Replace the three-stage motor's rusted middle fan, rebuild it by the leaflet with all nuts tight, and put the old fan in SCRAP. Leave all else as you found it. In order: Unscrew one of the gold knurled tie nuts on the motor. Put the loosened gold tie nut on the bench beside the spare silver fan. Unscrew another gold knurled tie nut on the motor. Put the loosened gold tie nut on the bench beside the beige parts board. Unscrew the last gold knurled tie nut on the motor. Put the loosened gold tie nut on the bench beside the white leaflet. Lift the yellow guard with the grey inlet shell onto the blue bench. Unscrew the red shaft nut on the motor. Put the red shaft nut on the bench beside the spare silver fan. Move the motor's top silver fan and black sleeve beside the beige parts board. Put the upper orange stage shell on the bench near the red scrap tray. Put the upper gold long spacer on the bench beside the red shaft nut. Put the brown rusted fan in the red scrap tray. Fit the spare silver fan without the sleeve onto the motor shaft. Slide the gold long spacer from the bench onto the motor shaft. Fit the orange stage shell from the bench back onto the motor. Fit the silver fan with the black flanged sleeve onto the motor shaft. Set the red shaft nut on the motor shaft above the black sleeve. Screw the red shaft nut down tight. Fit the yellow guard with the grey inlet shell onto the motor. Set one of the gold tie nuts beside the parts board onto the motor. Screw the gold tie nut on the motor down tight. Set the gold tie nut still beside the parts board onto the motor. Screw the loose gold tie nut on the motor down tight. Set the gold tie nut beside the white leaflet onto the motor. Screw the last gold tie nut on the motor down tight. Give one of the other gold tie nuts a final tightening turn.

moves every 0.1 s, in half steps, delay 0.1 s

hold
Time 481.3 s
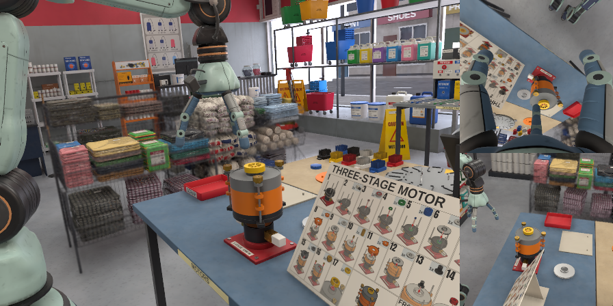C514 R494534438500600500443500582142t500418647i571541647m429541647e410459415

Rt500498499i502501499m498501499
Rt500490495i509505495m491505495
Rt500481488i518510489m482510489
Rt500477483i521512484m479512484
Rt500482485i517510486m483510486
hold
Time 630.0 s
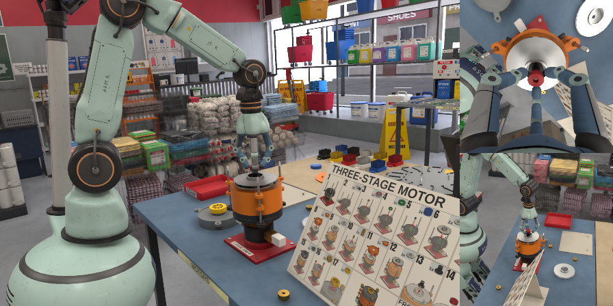C514 R513569501500600500579500438034t500475647i522512647m478513647e443461477

R500500500500618500500
R500500500500620500500
R500500500498618501500
R500500500498616501500t500505500i495497500m504497500
R500500500500598500500
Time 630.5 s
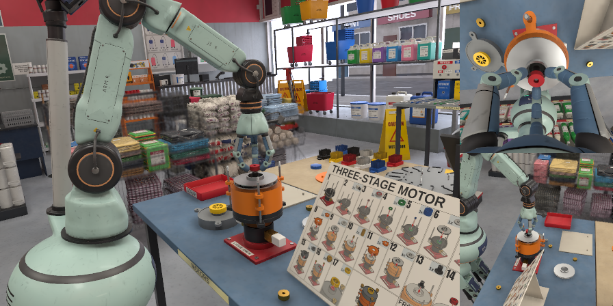C514 R513569501500600500479500402034t500475647i522512647m478513647e443461477

R500500500500572500500t500505500i495497500m504497500
R500500500500514500500t500505500i494497500m505497500
R500500500500454500500t500501500i498499499m501499499
R500500500500412500500t500506497i490495495m509495495
R500500500500390500500t500512494i484490490m517491491
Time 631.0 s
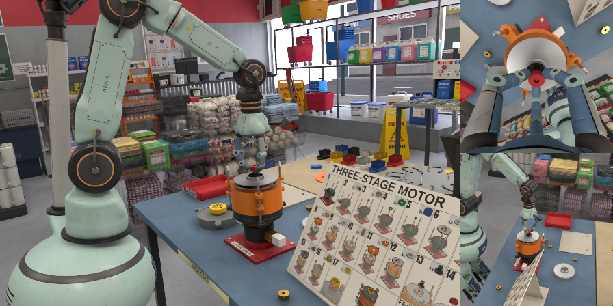C514 R513569501500600500454500411024t500480647i517510648m481510647e443461477

R500500500500382500500t500516492i480487487m521489488
R500498500502380499500
R500498500502382499500m520490489
R500498500500380500500
R500498500500380500500m520491489
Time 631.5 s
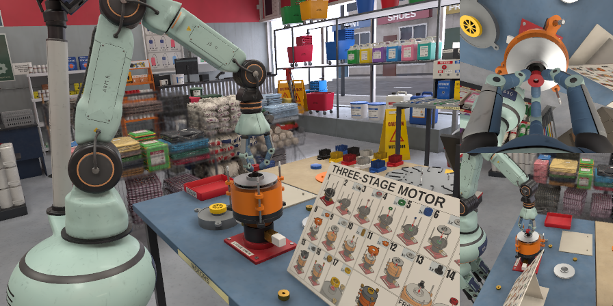C514 R513569501500600500549500413021t500481646i515509646m483509646e443461477

R500498500500382500500
R500498500502380499500
R500498500502382499500
R502498499500382500500
R502498499500380500500
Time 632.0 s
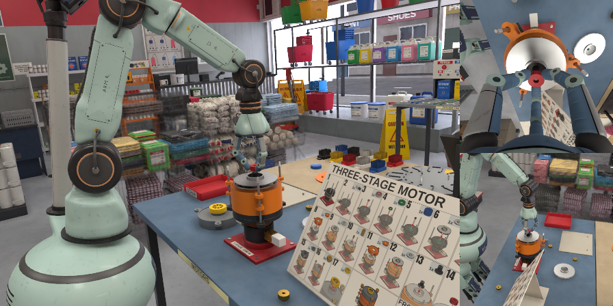C514 R513569501500600500598500518021t500481646i516509646m483509646e443461477

R502498499500382500500
R502498499500380500500
R502498499500382500500
R502498499500382500500
R502498499500382500500
